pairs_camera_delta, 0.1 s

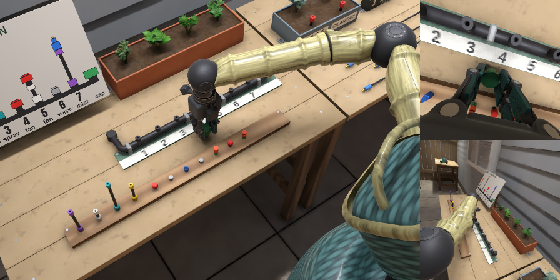R -15 -37 1383, 0 57 82, 83 -46 31, 32. Camera 1159, 0 -57 -82

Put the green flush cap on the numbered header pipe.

position x=+11 y=-23 z=-11 rotation rx=+0.0 ry=+0.1 rz=-0.1 grip=-31
